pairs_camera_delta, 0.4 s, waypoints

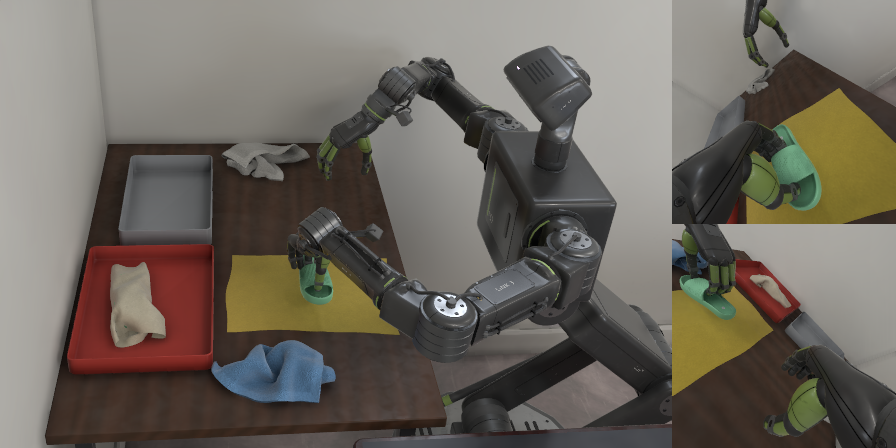R 23 -117 1922, -7 82 56, -95 12 -30, 70, tips 15 5 124, 21 90 126, 4 89 125, -13 90 121, -28 92 108. L -40 100 1715, -6 79 61, 15 61 -78, 37, tips 15 -16 124, 21 -70 126, 4 -66 125, -12 -77 121, -28 -64 109. Base. Camera 1935, 6 -83 -56

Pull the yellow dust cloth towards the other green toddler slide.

R: position x=+4 y=-6 z=+9 rotation rx=+0.0 ry=-0.1 rz=-0.3 grip=+1 thumb thumb_x=+0 thumb_y=+0 thumb_z=+0 index index_x=+0 index_y=+0 index_z=+0 middle middle_x=+0 middle_y=+0 middle_z=+0 ring ring_x=+0 ring_y=+0 ring_z=+0 little little_x=+0 little_y=+0 little_z=+0 | L: position x=+7 y=-7 z=+22 rotation rx=-0.1 ry=+4.2 rz=+2.6 grip=-15 thumb thumb_x=+0 thumb_y=-14 thumb_z=-2 index index_x=-1 index_y=+7 index_z=-1 middle middle_x=+0 middle_y=+2 middle_z=-1 ring ring_x=+0 ring_y=+2 ring_z=+0 little little_x=+0 little_y=+0 little_z=+0
